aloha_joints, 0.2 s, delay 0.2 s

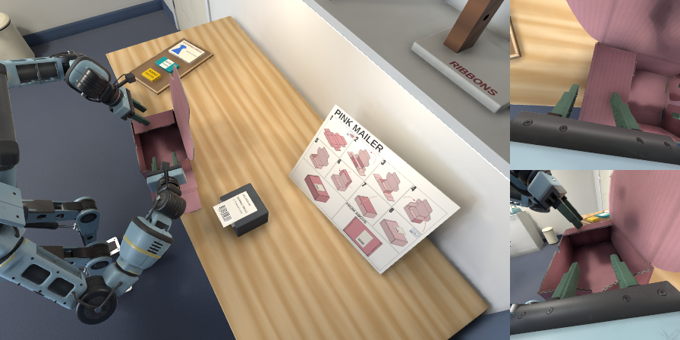R joints 49 33 -23 106 -80 57 -63, 499 -95 837, 20 95 -23, 98 -19 6, 55. L joints 88 29 -62 124 -139 105 -114, 496 98 863, 49 -5 -87, -13 -99 -1, 57. Torso joints 350. Base. Camera 482 -763 1694, 26 48 -84, 88 -47 0
[1.543, 0.504, -1.078, 2.166, -2.422, 1.831, -1.984, 0.52, 0.850, 0.581, -0.408, 1.851, -1.398, 0.991, -1.096, 0.50, 0.350, 0.000, 0.000, 0.000]

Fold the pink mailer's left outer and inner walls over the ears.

[1.550, 0.511, -1.097, 2.156, -2.416, 1.805, -1.985, 0.52, 0.834, 0.573, -0.412, 1.837, -1.400, 0.992, -1.136, 0.51, 0.349, 0.000, 0.000, 0.000]
